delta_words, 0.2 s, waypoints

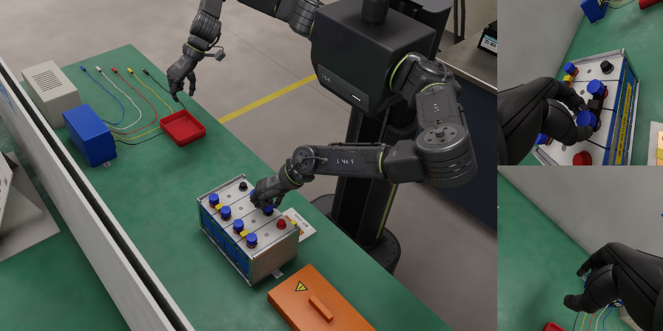R -185 786 1072, 0 100 0, -80 0 -61, 21, tips 13 16 105, 13 62 105, 5 36 62, -8 34 56, -18 33 50. L 51 902 765, 2 100 0, 100 -2 -9, 20, tips 10 -23 104, 20 -55 105, 5 -56 105, -9 -36 47, -18 -35 43. Base. Camera 1055, 0 71 71, 100 0 0

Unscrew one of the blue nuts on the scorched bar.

R away 1t500500500i501500500m500500499r500500500l500500500 L left 1 up 1 near 2 ccw 36 tipleft 1 close 15t505486496i499507498m500508497r500500500l500500500 B500500500
